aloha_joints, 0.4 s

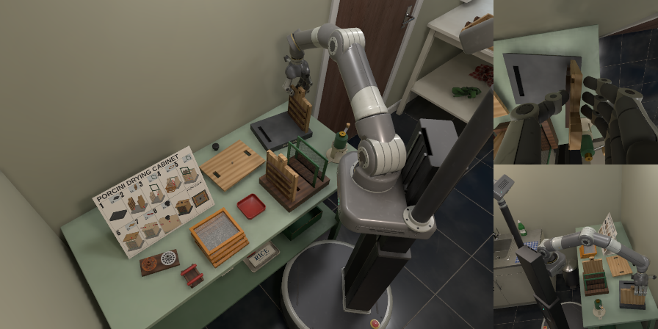R joints 70 59 6 66 -30 66 69, 321 -647 211, -7 -3 -100, -83 -55 7, 23, tips 0 -24 175, 30 22 178, 0 22 178, -30 22 178. Torso joints 982. Base. Camera 371 781 1357, 9 -63 -77, -99 -13 -1
[1.220, 1.024, 0.113, 1.148, -0.521, 1.155, 1.196, 0.15, 0.000, -0.024, 0.175, 0.030, 0.022, 0.178, 0.000, 0.022, 0.178, -0.030, 0.022, 0.178, 0.982, 0.000, 0.000, 0.000]

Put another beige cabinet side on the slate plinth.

[1.217, 1.000, 0.110, 1.151, -0.521, 1.178, 1.185, 0.20, 0.000, -0.027, 0.176, 0.030, 0.026, 0.178, 0.000, 0.026, 0.178, -0.030, 0.026, 0.178, 0.982, 0.000, 0.000, 0.000]
